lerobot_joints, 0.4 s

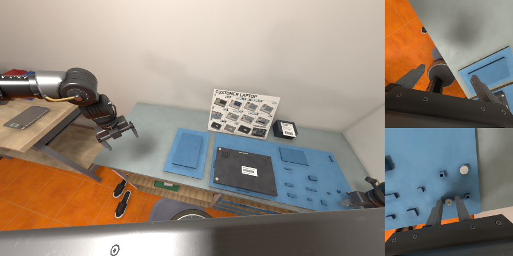R joints 36 82 -102 59 -26 22 -83, 184 -782 857, 0 0 -100, -27 -96 0, 30. L joints 105 43 -114 117 -72 3 15, 455 296 1099, 0 0 -100, 54 -84 0, 110. Torso joints 901. Base. Camera 115 -5 1593, 63 -3 -78, -5 -100 0
{"right_j1.pos": 35.7, "right_j2.pos": 82.3, "right_j3.pos": -102.0, "right_j4.pos": 58.7, "right_j5.pos": -26.1, "right_j6.pos": 22.4, "right_j7.pos": -83.2, "right_grip.pos": 27, "left_j1.pos": 104.6, "left_j2.pos": 42.9, "left_j3.pos": -114.5, "left_j4.pos": 117.3, "left_j5.pos": -72.2, "left_j6.pos": 3.4, "left_j7.pos": 15.0, "left_grip.pos": 100, "t1.pos": 901.1, "forward.pos": 0.0, "left.pos": 0.0, "turn_left.pos": 0.0}

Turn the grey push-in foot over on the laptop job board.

{"right_j1.pos": 33.0, "right_j2.pos": 84.1, "right_j3.pos": -101.8, "right_j4.pos": 61.6, "right_j5.pos": -20.0, "right_j6.pos": 21.3, "right_j7.pos": -80.8, "right_grip.pos": 27, "left_j1.pos": 104.6, "left_j2.pos": 42.9, "left_j3.pos": -114.5, "left_j4.pos": 117.4, "left_j5.pos": -72.3, "left_j6.pos": 3.3, "left_j7.pos": 15.1, "left_grip.pos": 100, "t1.pos": 901.2, "forward.pos": 0.0, "left.pos": 0.0, "turn_left.pos": 0.0}
